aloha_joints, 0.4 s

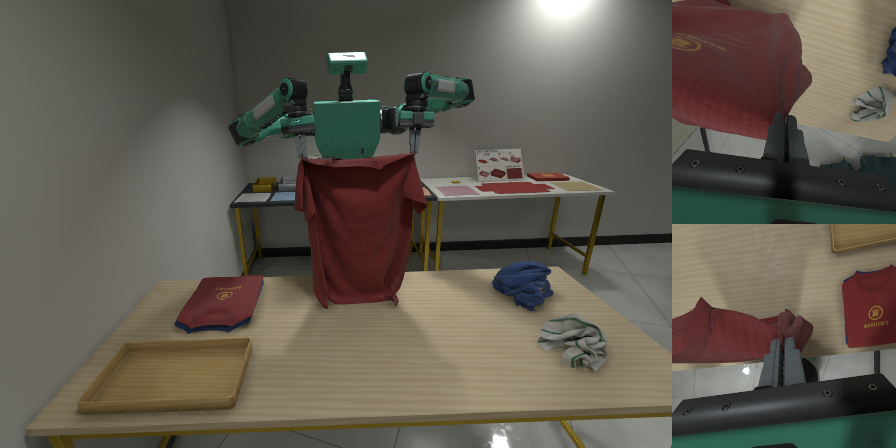R joints 90 30 -65 78 -101 103 45, 720 -188 603, 20 8 -98, 0 -100 -8, 4. L joints 111 32 -101 77 102 -84 -136, 725 187 607, 20 -7 -98, 1 100 -6, 3. Torso joints 891. Base. Camera 1924 -108 797, -94 2 -35, 3 100 -3
[1.944, 0.553, -1.756, 1.342, 1.778, -1.463, -2.375, 0.02, 1.570, 0.527, -1.135, 1.362, -1.765, 1.798, 0.792, 0.03, 0.891, 0.000, 0.000, 0.000]

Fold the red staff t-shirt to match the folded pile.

[1.939, 0.557, -1.763, 1.353, 1.774, -1.452, -2.369, 0.00, 1.562, 0.531, -1.142, 1.369, -1.767, 1.787, 0.794, 0.01, 0.934, 0.000, 0.000, 0.000]
